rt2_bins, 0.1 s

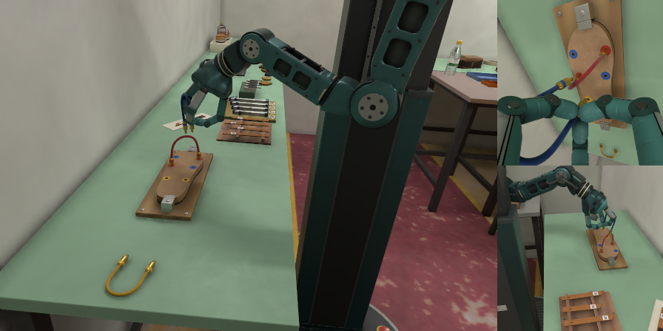R -42 -428 138, 14 -41 -90, 67 70 -22, 5, tips 0 -12 136, 7 4 134, -11 7 137. Base. Camera 757 -250 458, -89 -4 -46, -8 100 6

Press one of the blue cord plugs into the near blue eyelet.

0 131 129 115 128 128 128 255 128 128 128 128 128 128 128 128 128 128 128 128
